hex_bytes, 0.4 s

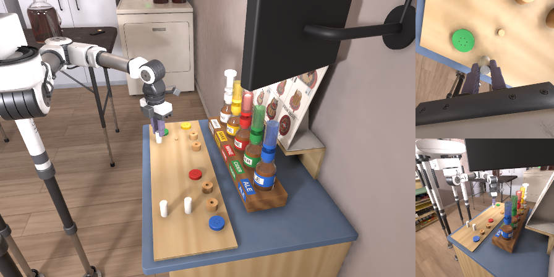R -172 553 870, 0 100 1, 79 0 -61, 20. Base. Camera 606, 0 56 83, 100 -1 0

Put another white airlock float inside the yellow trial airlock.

82083D60B800800800D71800800800
